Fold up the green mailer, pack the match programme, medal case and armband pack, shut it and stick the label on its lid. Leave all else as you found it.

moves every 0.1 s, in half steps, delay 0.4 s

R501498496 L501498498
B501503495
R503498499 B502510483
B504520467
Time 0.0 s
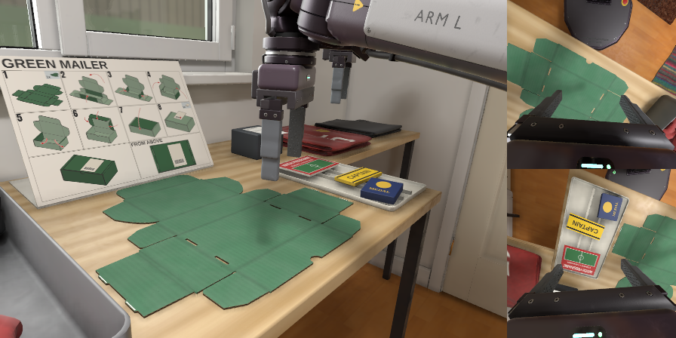C517 R554518452500600500466500406110e618412459 L516532363500600500466500406110e562498287

B506529453
B508536442
B509539436
B509540433
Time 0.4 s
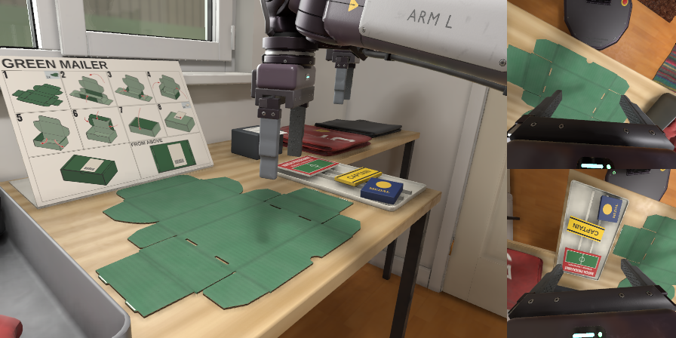C517 R559519451500600499461499408110e622412455 L516532364500600500461500408110e558498286

L502500501 B509539436
B508535442
B507528453
B505519467
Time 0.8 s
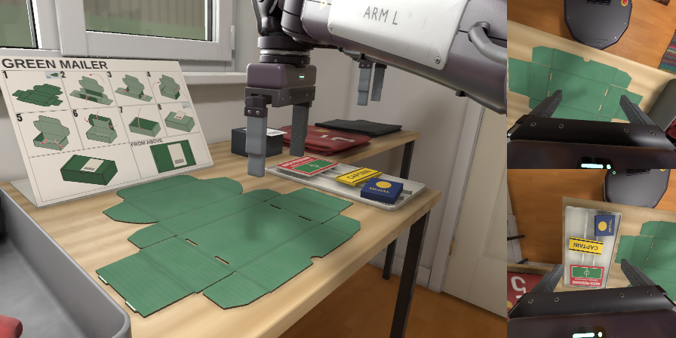C517 R573518442500600500444500417110e636411434 L514532365500600500444500417110e541498281

B502509484
hold
hold
hold
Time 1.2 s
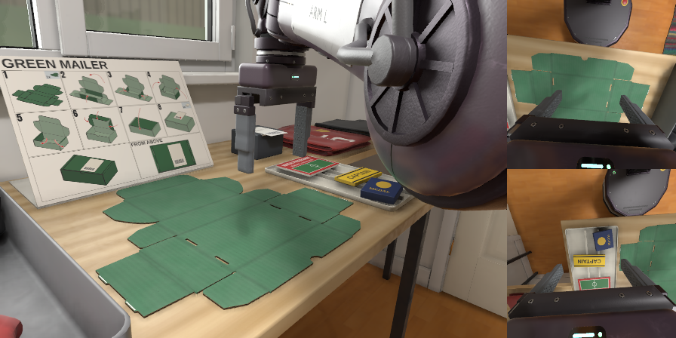C517 R583518435500600500432500427110e645412417 L513532367500600500432500426110e527498280

hold
hold
R498496495
hold
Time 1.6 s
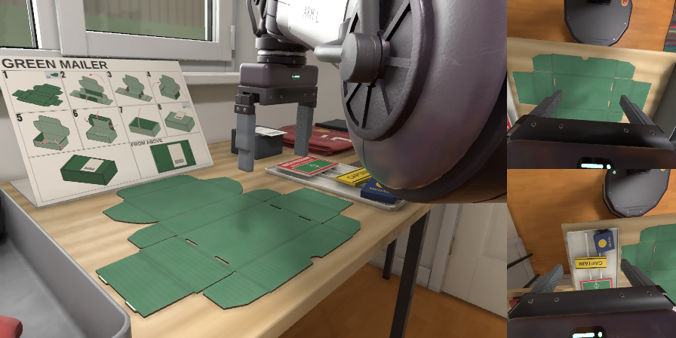C517 R584519435500600499432499427110e645412417 L514532368500600500432500427110e527498280

hold
hold
L498498499
L495496507503500503500
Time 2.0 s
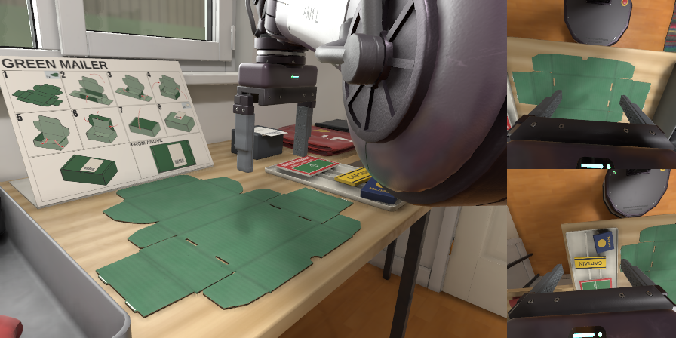C517 R583518435500600500432500427110e645412417 L514532367500600500432500427110e527498280

L490492520509502510500
L483488536516506515500
L478484549520508519500
L477478562523508522500
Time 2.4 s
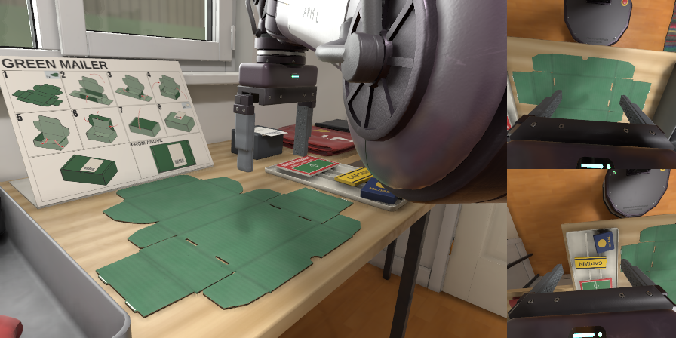C517 R584518435500600500432500427110e645412417 L513532368499600501432500427110e526497280

L479472574529510524500
L483468581533516524500
L488466584536520523500
L496468580537522521500e427470527
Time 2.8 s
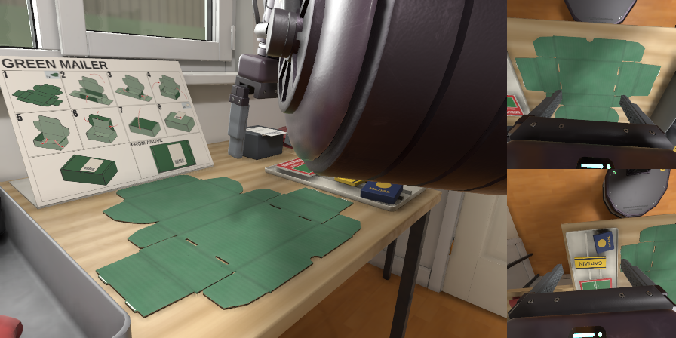C517 R583518435500600500432500427110e645412417 L509528380485598515428500430110e517496283

L503474572533526515500e415460529
L504486560529528509500e418454528
L505498543522530504500e420448522
L500512522512530498500e422440518
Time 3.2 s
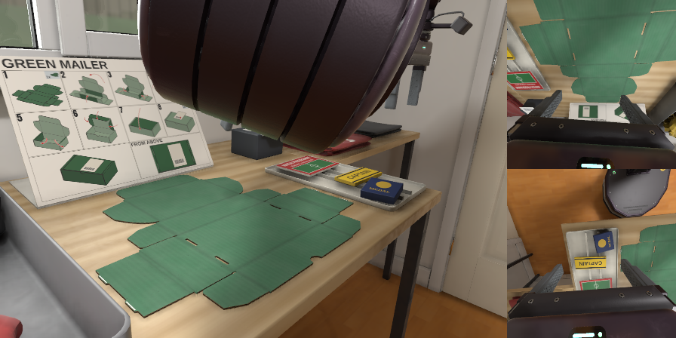C517 R584518435500600500432500427110e645412417 L507522399472586543419503441110e503491288

L487526499500528494500e422432516
L471536476491522490500e426426512
L452542453482514486500e431422505
L432540434474506485500e438418503
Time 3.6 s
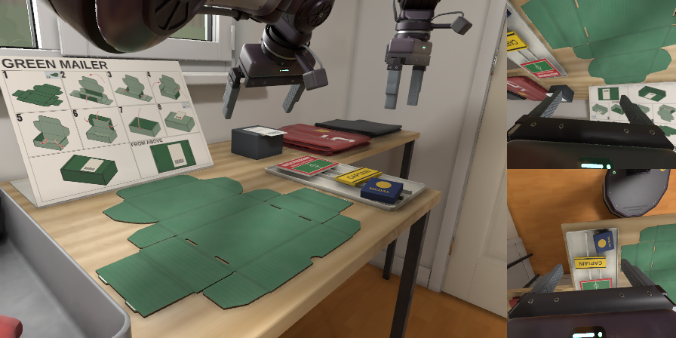C517 R583518435500600500432500427110e645412417 L507521409480577561408507461110e484480293

L415534417467496487500e446418500
L406524407465486486500e454420497
L402512399462480487500e462422493
L402500394462474487500e471430493
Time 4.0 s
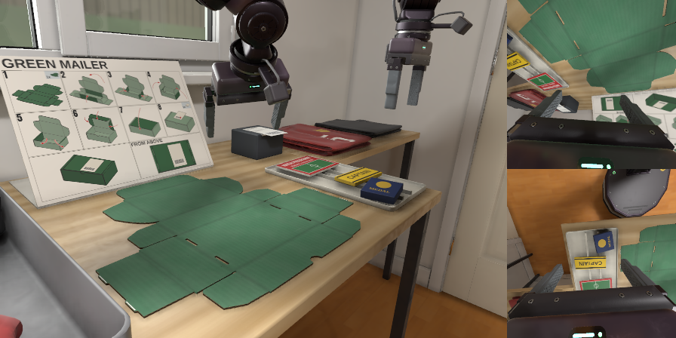C517 R583519435500600500432500427110e645412417 L497530401494585553405511471110e469463294

L408490397466470489500e476434490
L418482403469468492500e481444488
L433476415473468493500e487452490
L447476427477472493500e491458496
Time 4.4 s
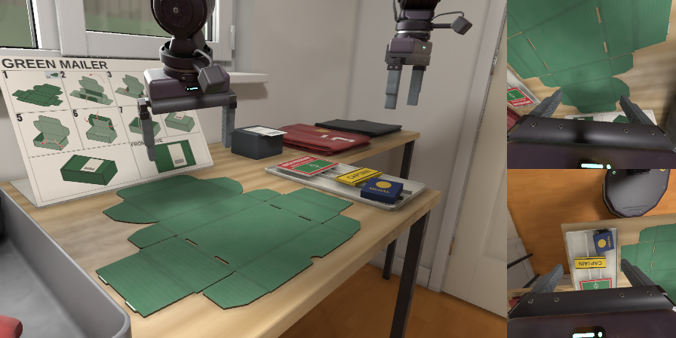C517 R583518435500600500432500427110e645412417 L476533380497596527412510454110e460446291

L459478441483476495500e493466495
L470482456488482497500e496478499
L485488473492490499500
L494496487
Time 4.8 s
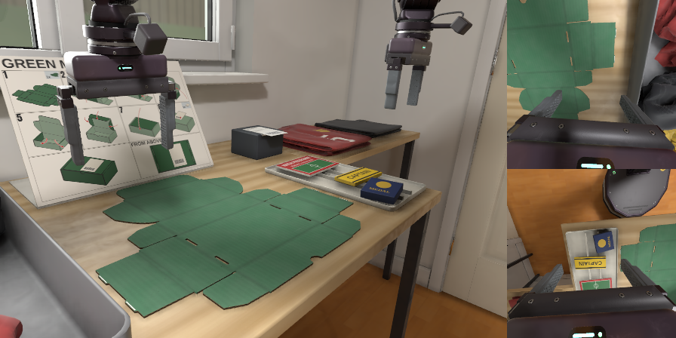C517 R583519435500600500432500427110e645412417 L460529362499600507425504434110e456434288

hold
hold
hold
hold
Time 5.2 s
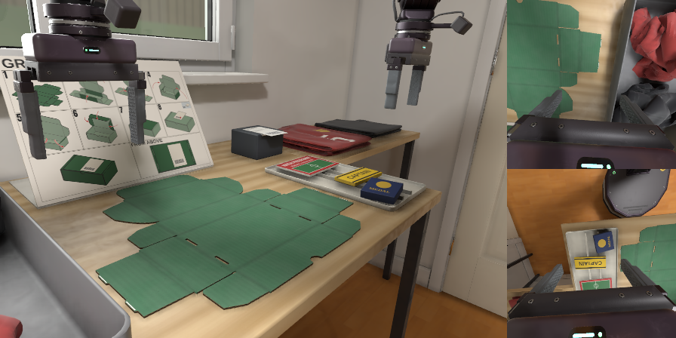C517 R583519435500600500432500427110e645412417 L456527356500600500431500427110e455431286

L500498496
L500498494
hold
L501498496
hold
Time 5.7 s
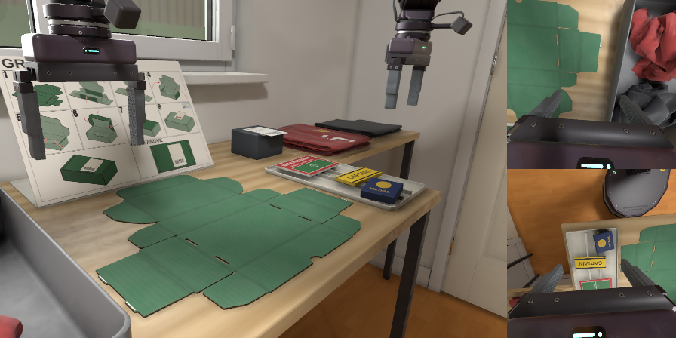C517 R583519435500600500432500427110e645412417 L456527356500600500431500427110e455431286

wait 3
R504498500500502500500
R507498503502506501500
R511500504501508503500
R511502504499510502500e510506496
R512502507499512502500e508502497
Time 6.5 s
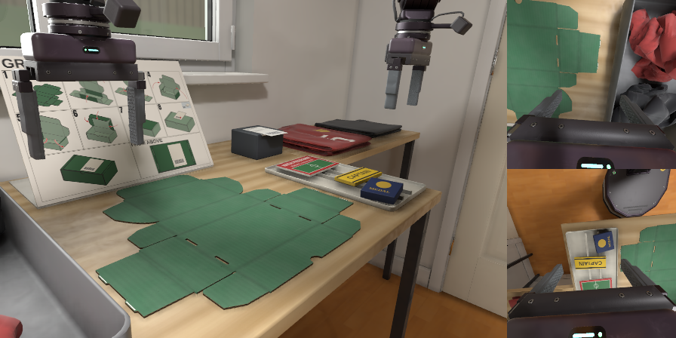C517 R583519435500600499432500427110e645412417 L456527355500600500431500427110e455431286

R512504507500512504500e509510493
R513508505500514504500
R509510504498514506500
R509514499496514505500e514526493
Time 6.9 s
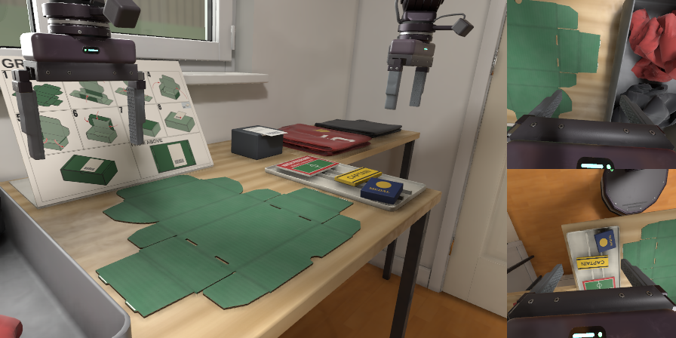C517 R585519436498600499427498432110e649415415 L456527355500600500431500427110e455431286

R504518495495514507500e509536493
R497520492495514507500e514544491
R489522489495514507500
R479526483493512508500e500554496
